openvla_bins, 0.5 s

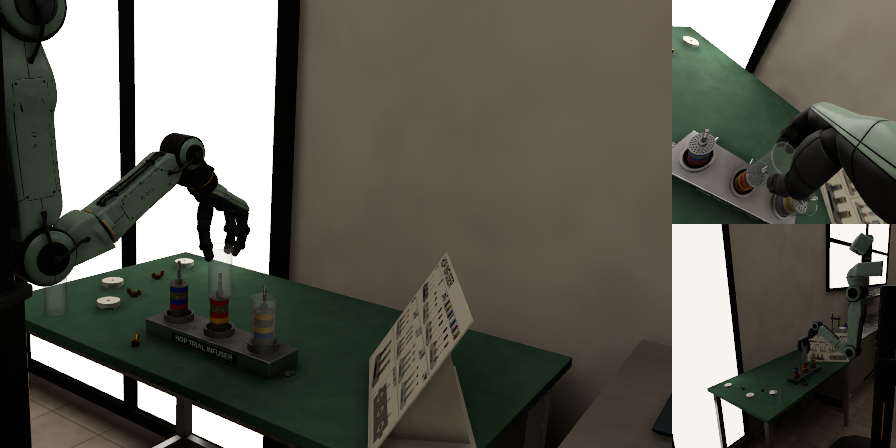R -253 57 1581, -3 97 23, 60 -17 78, 47, tips 19 20 149, 31 87 150, 8 86 150, -14 51 67. Base. Camera 660, 5 -97 -23

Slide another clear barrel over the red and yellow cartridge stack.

126 159 135 129 128 127 71 128 128 128 128 128 128 128 128 128 128 128 128 128 128 128
